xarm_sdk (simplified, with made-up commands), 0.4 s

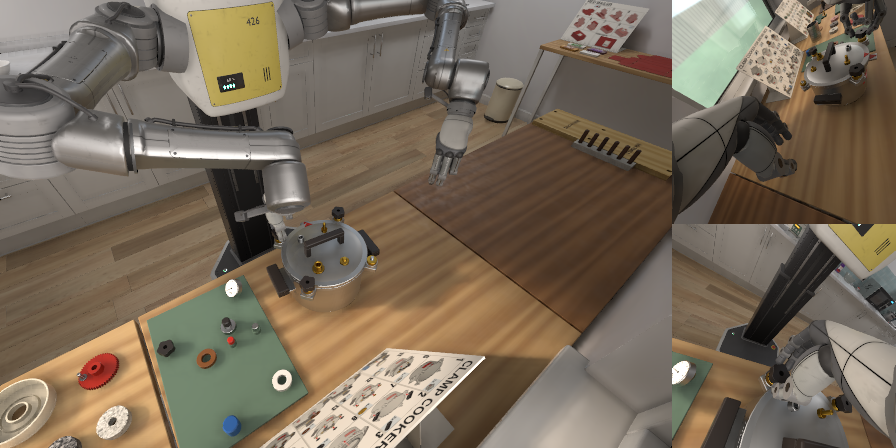R 470 -126 161, 0 1 -100, -95 32 0, 29, tips 15 27 134, 26 73 136, 7 72 135, -11 43 71. L 603 272 231, 0 0 -100, -57 82 0, 32, tips 15 -27 135, 26 -74 136, 7 -75 136, -11 -43 71. Base. Camera 957 -342 703, -55 44 -71, 61 79 2
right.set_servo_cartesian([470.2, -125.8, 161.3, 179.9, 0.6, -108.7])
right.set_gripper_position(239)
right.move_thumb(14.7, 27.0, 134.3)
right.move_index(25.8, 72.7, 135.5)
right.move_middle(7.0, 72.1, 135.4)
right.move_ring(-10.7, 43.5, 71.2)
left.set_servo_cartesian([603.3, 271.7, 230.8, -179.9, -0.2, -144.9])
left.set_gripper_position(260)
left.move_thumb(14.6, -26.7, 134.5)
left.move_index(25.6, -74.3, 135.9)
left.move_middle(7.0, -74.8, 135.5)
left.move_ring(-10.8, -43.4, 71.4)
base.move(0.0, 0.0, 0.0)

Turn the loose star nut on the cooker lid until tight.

right.set_servo_cartesian([470.0, -126.5, 160.5, 180.1, -0.4, -139.7])
right.set_gripper_position(93)
right.move_thumb(16.6, 49.8, 127.5)
right.move_index(24.1, 61.1, 132.8)
right.move_middle(6.0, 62.1, 131.6)
right.move_ring(-10.7, 43.5, 68.3)
left.set_servo_cartesian([602.6, 270.8, 231.8, -179.9, -0.1, -145.0])
left.set_gripper_position(259)
left.move_thumb(14.4, -26.8, 134.5)
left.move_middle(7.0, -74.7, 135.5)
left.move_ring(-10.8, -43.4, 71.5)
base.move(-0.1, -0.1, 0.0)
